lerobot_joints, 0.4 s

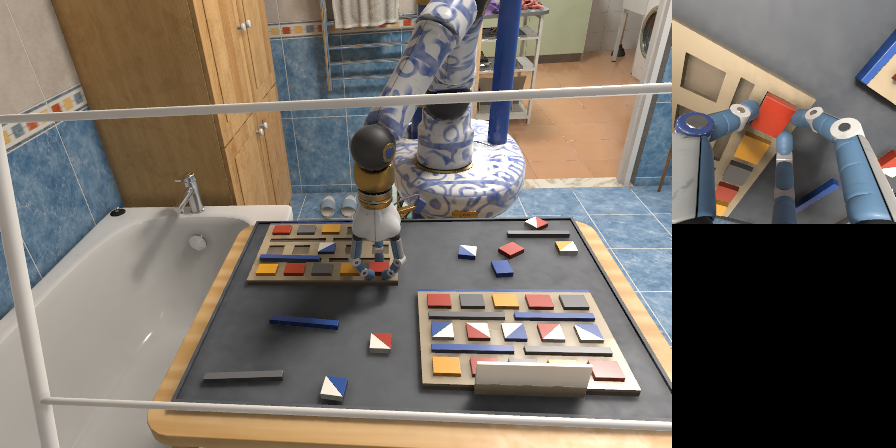R joints -6 37 -33 103 25 49 -39, 495 -154 38, -2 0 -100, 100 0 -2, 30, tips 0 -36 147, 14 9 146, -14 9 146. Torso joints 472. Base. Camera 1232 -104 593, -84 -14 -52, -12 99 -8
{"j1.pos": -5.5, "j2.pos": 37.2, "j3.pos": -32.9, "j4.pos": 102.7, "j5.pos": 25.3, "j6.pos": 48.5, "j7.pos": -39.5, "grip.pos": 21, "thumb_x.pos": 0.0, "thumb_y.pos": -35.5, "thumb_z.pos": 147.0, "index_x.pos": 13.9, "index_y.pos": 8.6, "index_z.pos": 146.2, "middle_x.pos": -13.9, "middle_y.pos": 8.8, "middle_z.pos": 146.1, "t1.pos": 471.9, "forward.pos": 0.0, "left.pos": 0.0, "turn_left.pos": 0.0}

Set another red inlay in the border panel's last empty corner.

{"j1.pos": -5.5, "j2.pos": 37.2, "j3.pos": -32.9, "j4.pos": 102.8, "j5.pos": 25.3, "j6.pos": 48.5, "j7.pos": -39.5, "grip.pos": 24, "thumb_x.pos": 0.0, "thumb_y.pos": -40.5, "thumb_z.pos": 148.0, "index_x.pos": 14.9, "index_y.pos": 9.5, "index_z.pos": 146.2, "middle_x.pos": -14.9, "middle_y.pos": 9.8, "middle_z.pos": 146.1, "t1.pos": 471.9, "forward.pos": 0.0, "left.pos": 0.1, "turn_left.pos": 0.0}
